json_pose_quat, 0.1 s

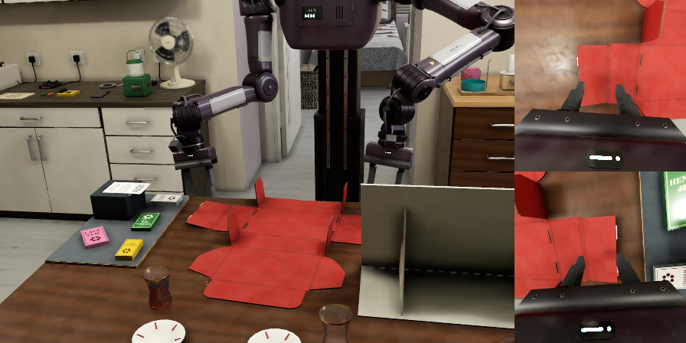R 462 -279 75, 16 19 -97, 3 -98 -18, 52. L 449 211 107, 18 -11 -98, -7 -99 10, 52. Base. Camera 1732 338 658, -88 -31 -35, -32 95 -5
{"right": {"position": [0.462, -0.279, 0.075], "rotation": [0.094, -0.992, -0.007, -0.083], "gripper": 0.052}, "left": {"position": [0.449, 0.211, 0.107], "rotation": [0.055, 0.994, -0.028, 0.090], "gripper": 0.052}, "base": [0.000, 0.000, 0.000]}

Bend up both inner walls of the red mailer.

{"right": {"position": [0.463, -0.285, 0.050], "rotation": [0.104, -0.991, -0.005, -0.086]}, "left": {"position": [0.449, 0.229, 0.081], "rotation": [0.086, 0.992, 0.011, 0.088]}}
